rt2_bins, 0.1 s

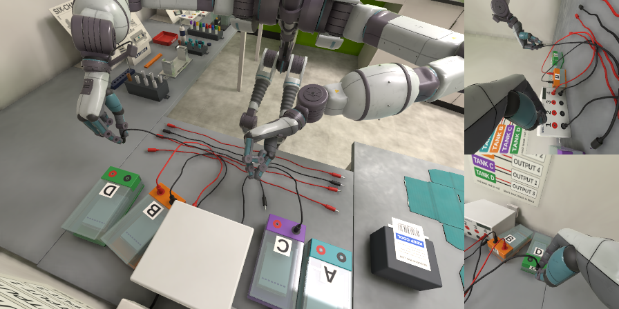R 872 -323 168, 1 24 -97, 100 -3 0, 0, tips 22 45 154, 24 71 155, 9 56 79. L 834 71 135, 81 10 -58, -32 91 -28, 0, tips 21 -51 153, 25 -65 155, 9 -53 88. Base. Camera 1173 101 632, -60 -17 -78, -33 94 4

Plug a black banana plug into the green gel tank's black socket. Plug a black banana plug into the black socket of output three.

0 128 128 128 128 128 128 255 128 128 128 128 128 128 128 128 128 128 132 126 131 128 128 255 128 130 128 128 126 128 128 128 129 128 128 128
